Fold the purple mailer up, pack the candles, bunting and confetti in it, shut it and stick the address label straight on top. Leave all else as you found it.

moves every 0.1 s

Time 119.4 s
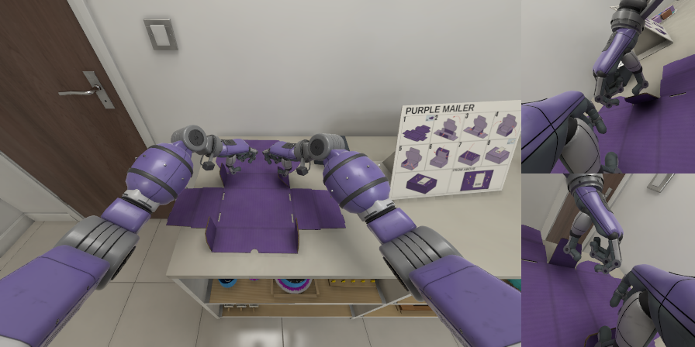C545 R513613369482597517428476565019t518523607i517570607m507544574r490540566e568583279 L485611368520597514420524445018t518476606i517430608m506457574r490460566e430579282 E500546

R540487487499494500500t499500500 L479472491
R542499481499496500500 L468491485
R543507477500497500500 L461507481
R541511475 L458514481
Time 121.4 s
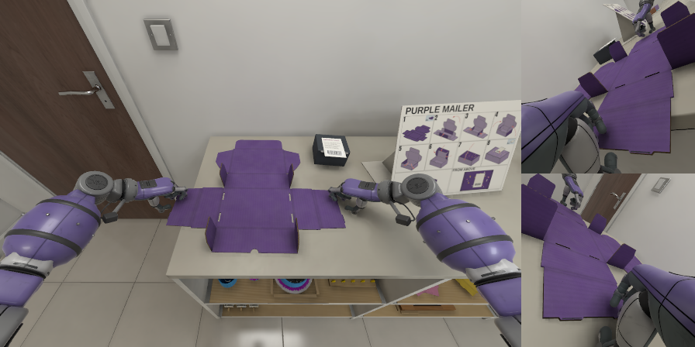C545 R565630341481597514421476557019t517523606i517570607m507544574r490540566e598585250 L429631343520597514420524445018t517476606i517430608m506457574r490460566e401583253 E500546

R491476500 L498500501504501493500
R482467501500500501500 L498501501505500492500
R472469500 L498501500506500493500
R461480500 L498501500505500492500
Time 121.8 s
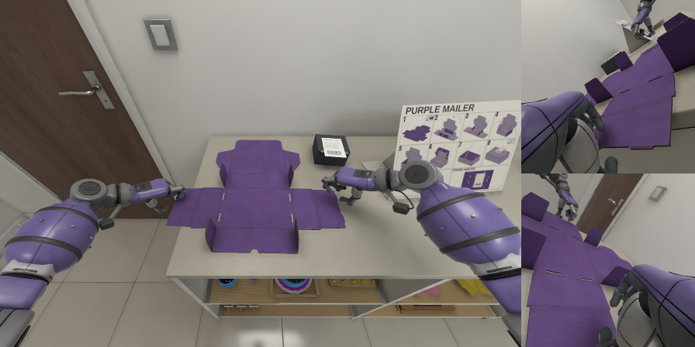C545 R555617341481597514421476557019t517523606i517570607m507544574r490540566e599583251 L428631343532592522423539449025t517481606i516425608m506457574r490460566e402586252 E500546

R452492501 L498501500505500492500
R449498501 L499503500505500493500
R449498501 L501504500505500493500
R449500501 L503503499504500494500
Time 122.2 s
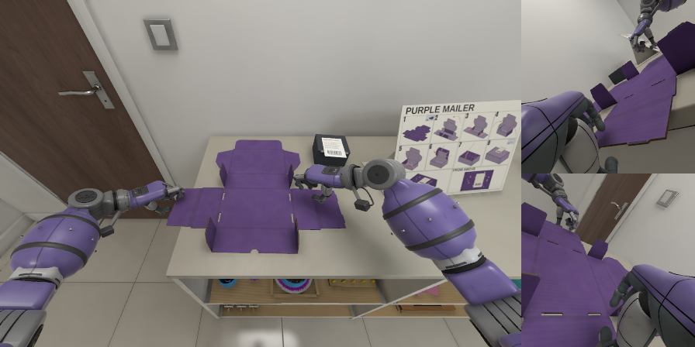C545 R532616341481597514421476557019t517523606i517570607m507544574r490540566e592587256 L429632343542586528429551452025t517481606i516425608m506457574r490460566e405588252 E500546

R449503501 L505502499502500496500
R450509501 L506501500
R453516500 L506500500
R458521500 L507500500
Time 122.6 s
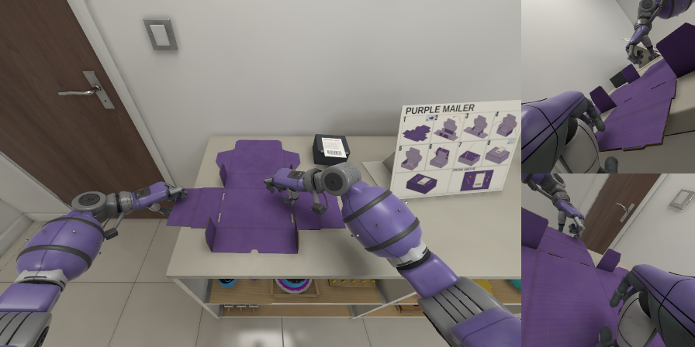C545 R510621341480597514421476557019t517523606i517570607m507544574r490540566e580592261 L432632343544585529430553452025t517481606i516425608m506457574r490460566e407589251 E500546

R465524500 L507500500
R478525500 L507500500
R491523500 L507500499
R498514500
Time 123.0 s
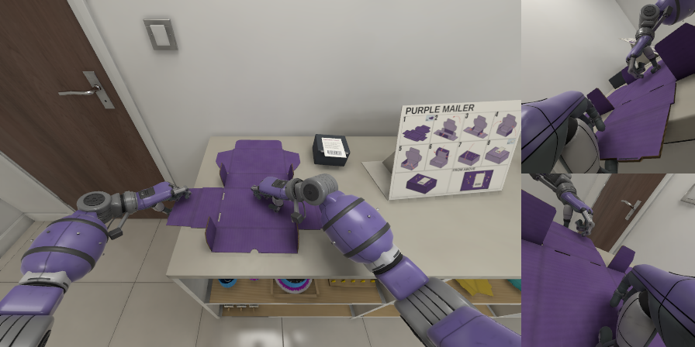C545 R502630342480597514422476557019t517523606i517570607m507544574r490540566e571596261 L434632343544585529430553453025t517481606i516425608m506457574r490460566e407590251 E500546

L501500500
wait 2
Rt501500500
hold
L500500502
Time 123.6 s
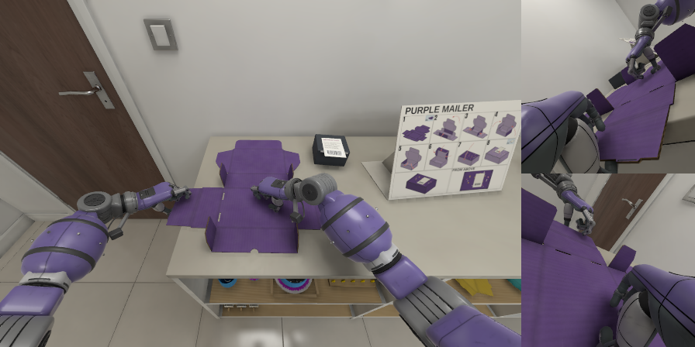C545 R502630342481597514421477557019t516523606i517570607m507544574r490540566e571595262 L435632343544585529430553452025t517481606i516425608m506457574r490460566e407590250 E500546

hold
hold
hold
L503495503500500501500
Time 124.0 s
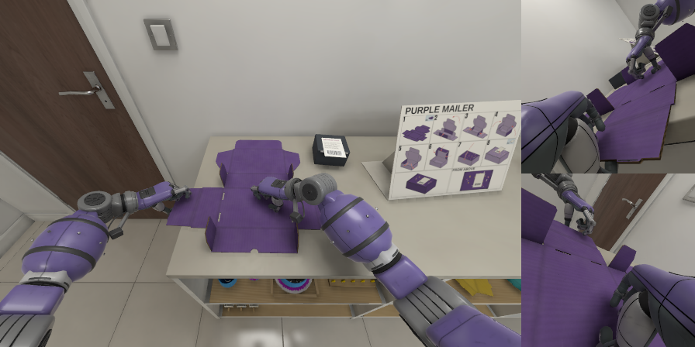C545 R502630342481597514421477557019t516523606i517570607m507544574r490540566e571595262 L435632343544585529430553452025t517481606i516425608m506457574r490460566e408590251 E500546

L506488505499500502500
L507482504496501506500
L508477503493500510500
L510475502492500512500e481482504
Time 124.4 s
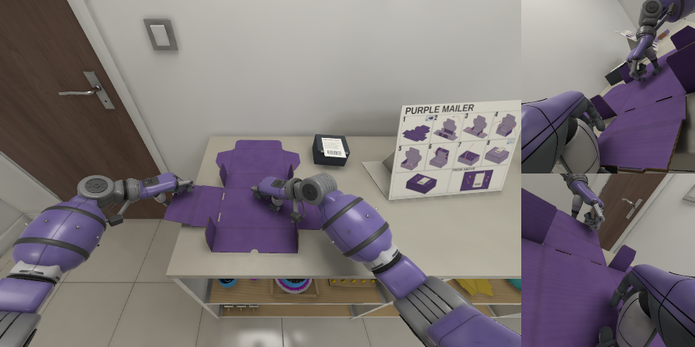C545 R502630342481597514421477557019t516523606i517570607m507544574r490540566e571595262 L438623345534591523424541449026t516482606i516425608m506457574r490460566e404587251 E500546

Rt502500500 L512472502492500512500
Rt502500501 L516471501493500510500
L520471501494500508500t499500500
L525470501
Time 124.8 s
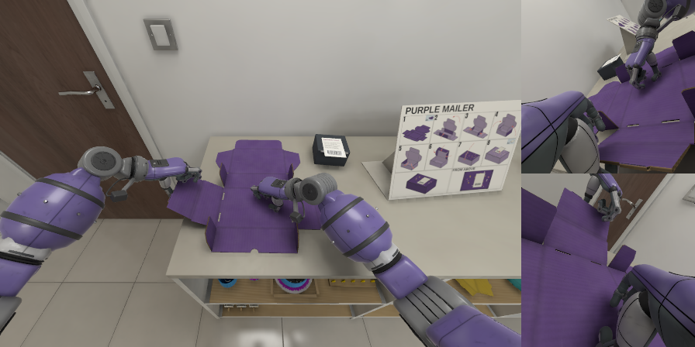C545 R502630342481597514421477557019t517523606i517570607m507544574r490540566e571595262 L445610344520597514419524446026t516482607i516425608m506457574r490460566e398580256 E500546

L530471501
L534473500
L536479500
L536484500500500500500
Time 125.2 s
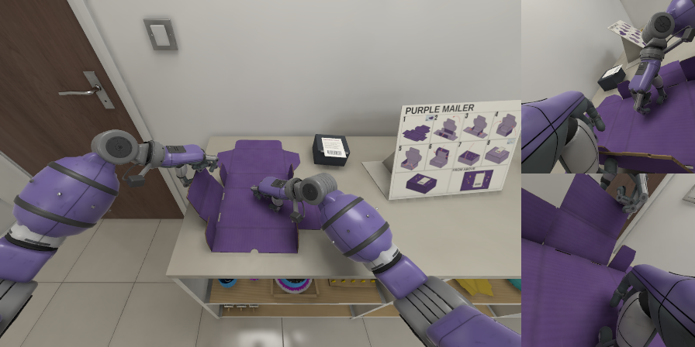C545 R502630342481597514421477557019t517523606i517570607m507544574r490540566e571595262 L460600344520597514419524446026t515482607i516425608m506457574r490460566e401579261 E500546

L533488500t501500500
L527488500t501500499
L518486501
L512483501t501500499
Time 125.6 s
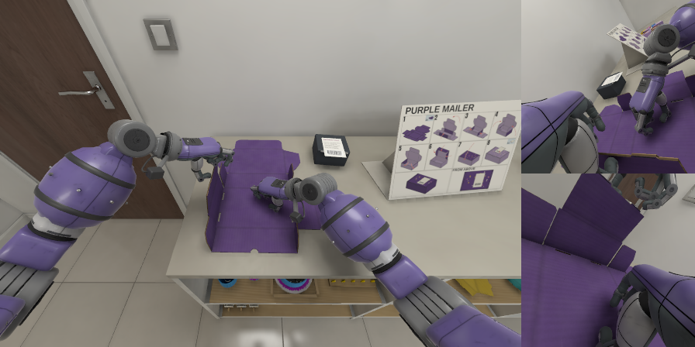C545 R502630342481597514421477557019t517523606i517570607m507544574r490540566e571595262 L471594344520597514419524446026t516482606i516425608m506457574r490460566e405579267 E500546

R501504499 L509480500
R506488499 L512482500t501500500
R513471499 L517490500t500498500i500503500
R528470500t499500500 L524509498t500496500i501505500
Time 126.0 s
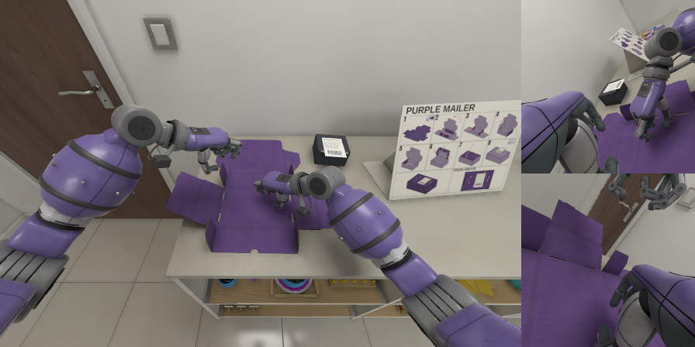C545 R506622342481597514421476557019t518523607i517570607m507544574r490540566e574594262 L477588344520597514419524446024t517481606i516426608m506457574r490460566e408577271 E500546

R542482498 L529530496
R548489498 L526541496t500497501
R549490499 L521545497t500498500i500503499r500500499
R549490499 L512549498t500501500i499500500r500500499
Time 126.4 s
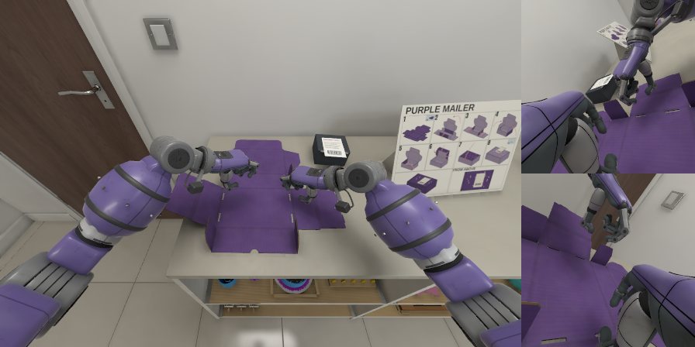C545 R527616341480597514422476557019t517523607i517570607m507544574r490540566e588589258 L488606342520597513419524446018t517477606i517430607m506457574r490460566e415585268 E500546

R548492499 L504549499t500500499i500501499
R549495499 L501549500i500499500r500500501
R549498499 L500546500t500499500r500500501
R546507499 L500535500
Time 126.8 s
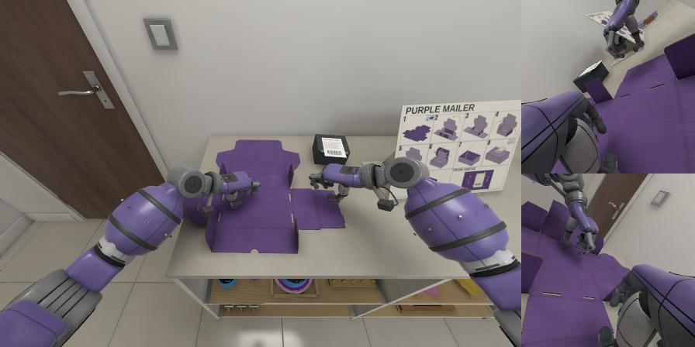C545 R549615340480597514422475557019t517523607i517570607m507544574r490540566e598583253 L488626342520597513419524446019t517477606i517430607m506457574r490460566e418590263 E500546

R545516500 L499526500
R535526500 L500513500
R523532499 L500508499
R512532500
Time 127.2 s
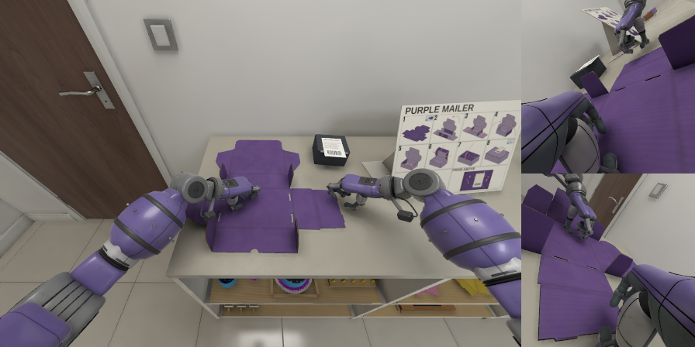C545 R562625340480597514422475557019t517523607i517570607m507544574r490540566e600583250 L488630342519597514419524446018t516477606i517430607m506457574r490460566e419592263 E500546

R503525501
R499514501
R499505501
Lt501500501
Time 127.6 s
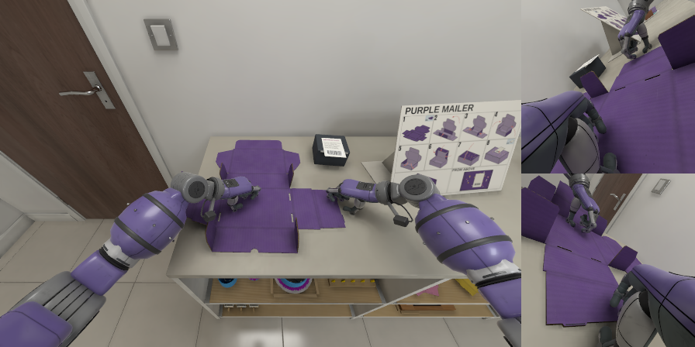C545 R563630341480597514421476557019t517523607i517570607m507544574r490540566e598585250 L488630343519597513419523446018t516476606i517430607m506457574r490460566e419591263 E500546

hold
hold
R495503501
R491502502
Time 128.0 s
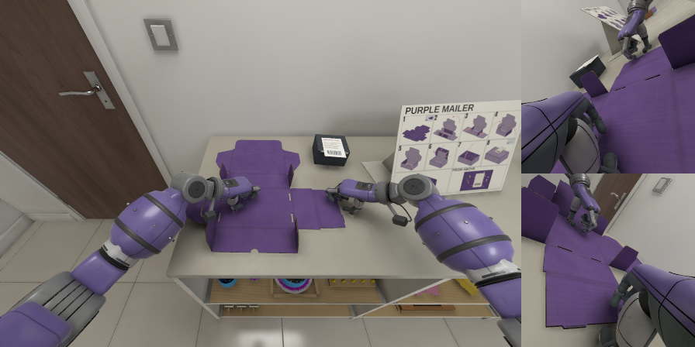C545 R562630340481597514421476557019t516523607i517570607m507544574r490540566e598585250 L488630342519597513419523446018t517476606i517430607m506457574r490460566e419591263 E500546

R491502502 Lt501501501
R493502501
Rt501500499
R496501501t501500499
